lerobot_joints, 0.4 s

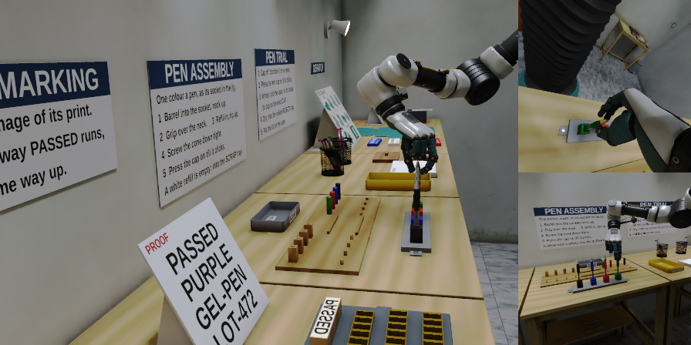R joints 17 41 85 78 -107 -92, 387 -389 131, 0 0 -100, -14 99 0, 15, tips 15 32 124, 24 62 126, 6 62 125, -10 40 66, -21 39 59. Torso joints 457. Base. Camera 1478 355 394, -62 -76 -20, -77 64 -5
{"j1.pos": 17.1, "j2.pos": 41.2, "j3.pos": 84.6, "j4.pos": 78.2, "j5.pos": -107.4, "j6.pos": -91.7, "grip.pos": 16, "thumb_x.pos": 14.8, "thumb_y.pos": 32.0, "thumb_z.pos": 124.4, "index_x.pos": 23.7, "index_y.pos": 62.2, "index_z.pos": 125.8, "middle_x.pos": 6.5, "middle_y.pos": 62.3, "middle_z.pos": 125.0, "ring_x.pos": -10.0, "ring_y.pos": 40.1, "ring_z.pos": 65.9, "little_x.pos": -21.4, "little_y.pos": 38.7, "little_z.pos": 59.4, "t1.pos": 456.7, "forward.pos": 0.0, "left.pos": 0.0, "turn_left.pos": 0.0}

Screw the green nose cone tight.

{"j1.pos": 16.3, "j2.pos": 41.8, "j3.pos": 84.9, "j4.pos": 79.0, "j5.pos": -105.7, "j6.pos": -90.0, "grip.pos": 2, "thumb_x.pos": 14.9, "thumb_y.pos": 39.0, "thumb_z.pos": 124.4, "index_x.pos": 23.8, "index_y.pos": 52.6, "index_z.pos": 125.0, "middle_x.pos": 6.5, "middle_y.pos": 55.5, "middle_z.pos": 125.1, "ring_x.pos": -10.0, "ring_y.pos": 40.1, "ring_z.pos": 65.8, "little_x.pos": -20.6, "little_y.pos": 38.7, "little_z.pos": 58.7, "t1.pos": 456.7, "forward.pos": 0.0, "left.pos": 0.0, "turn_left.pos": 0.0}
